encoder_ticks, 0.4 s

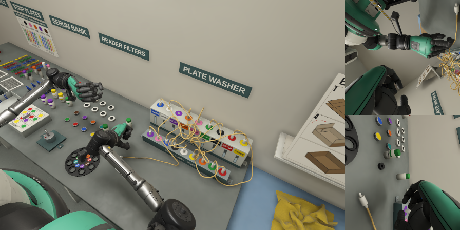R joints 44 13 -78 102 -2 -79 23, 442 74 74, 44 -37 -82, 68 74 2, 7, tips 18 31 106, 18 63 108, 6 43 74, -10 40 66, -21 39 59. L joints 16 40 -2 90 134 -84 -170, 475 203 274, 64 -76 9, 76 64 -1, 6, tips 18 -32 107, 18 -62 108, 6 -43 74, -9 -40 66, -21 -39 60. Torso joints 354. Base. Camera 77 -306 754, 63 32 -70, 51 -86 7
2554,2197,1163,3207,2020,1144,2307,7,18,31,106,18,63,108,6,43,74,-10,40,66,-21,39,59,2233,2507,2022,3071,3574,1088,109,6,18,-32,107,18,-62,108,6,-43,74,-9,-40,66,-21,-39,60,354,0,0,2048

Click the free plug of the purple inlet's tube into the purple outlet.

2419,2273,1373,3246,2345,1304,2374,7,17,31,107,18,62,107,6,43,74,-10,40,66,-21,39,59,2233,2508,2022,3072,3574,1089,109,6,18,-32,107,18,-62,108,6,-43,75,-10,-40,65,-21,-39,60,354,0,0,2048
